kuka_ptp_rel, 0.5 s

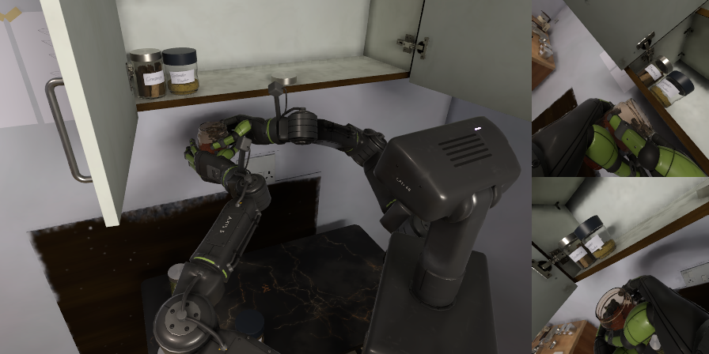R joints 113 58 -74 117 53 -77 138, 543 -218 633, 75 58 -32, 61 -80 -2, 67, tips 15 8 125, 20 89 126, 4 91 125, -13 89 122, -27 87 110. L joints 96 -2 -75 86 12 -60 163, 554 -237 605, 39 -92 1, -92 -39 -1, 96, tips 15 11 123, 21 -105 124, 4 -105 125, -12 -106 122, -28 -104 102. Torso joints 463. Camera 102 461 1000, 35 -78 -51, -91 -41 0

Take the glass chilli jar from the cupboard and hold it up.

R: PTP_REL {A1 0.04, A2 -0.02, A3 0.02, A4 -0.08, A5 0.06, A6 0.01, A7 -0.07}
R: GRIP(52.4)
L: PTP_REL {A1 1.14, A2 0.23, A3 -1.23, A4 -0.08, A5 0.61, A6 0.28, A7 1.31}
L: GRIP(84.8)
L: SET_thumb({thumb_x 0.0, thumb_y -9.6, thumb_z 1.1})
L: SET_index({index_x 0.0, index_y 9.1, index_z 1.0})
L: SET_middle({middle_x 0.0, middle_y 4.8, middle_z 0.0})
L: SET_ring({ring_x 0.1, ring_y 5.9, ring_z 0.1})
L: SET_little({little_x 0.0, little_y 2.3, little_z 2.2})
